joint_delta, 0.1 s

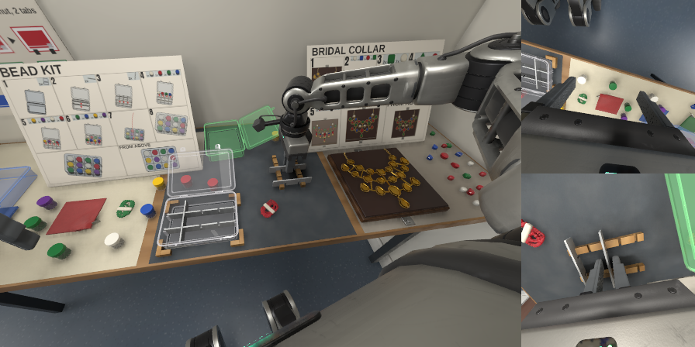R joints 92 54 -108 103 -92 74 -26, 437 -257 29, -1 0 -100, 97 -26 -1, 18. L joints 125 70 -116 123 -76 90 -140, 350 283 171, 0 0 -100, 20 98 0, 110. Torso joints 312. Base. Head -23 49. Camera 112 -31 432, 61 -26 -75, -39 -92 0

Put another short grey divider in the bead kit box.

R497499499499497496500500 B500500500
